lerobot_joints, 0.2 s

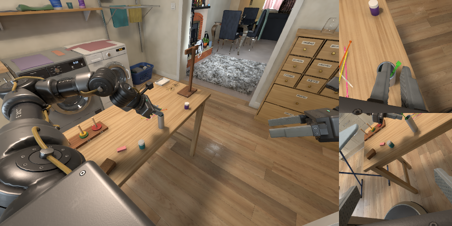R joints 91 30 -70 96 -57 35 -83, 508 -13 279, -23 83 -52, 91 0 -40, 110. L joints 59 84 -55 129 -53 -18 -83, 499 410 129, 67 -23 -70, -45 -88 -14, 16. Torso joints 648. Camera 118 52 554, 61 47 -64, 61 -79 0
{"right_j1.pos": 91.0, "right_j2.pos": 30.3, "right_j3.pos": -69.7, "right_j4.pos": 95.8, "right_j5.pos": -57.4, "right_j6.pos": 35.4, "right_j7.pos": -82.7, "right_grip.pos": 100, "left_j1.pos": 58.6, "left_j2.pos": 83.9, "left_j3.pos": -55.2, "left_j4.pos": 129.5, "left_j5.pos": -52.6, "left_j6.pos": -18.3, "left_j7.pos": -82.9, "left_grip.pos": 14, "t1.pos": 648.3}

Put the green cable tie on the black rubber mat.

{"right_j1.pos": 91.0, "right_j2.pos": 30.3, "right_j3.pos": -69.7, "right_j4.pos": 95.8, "right_j5.pos": -57.4, "right_j6.pos": 35.4, "right_j7.pos": -82.7, "right_grip.pos": 100, "left_j1.pos": 58.1, "left_j2.pos": 83.8, "left_j3.pos": -55.4, "left_j4.pos": 129.2, "left_j5.pos": -51.9, "left_j6.pos": -18.7, "left_j7.pos": -83.4, "left_grip.pos": 14, "t1.pos": 648.3}
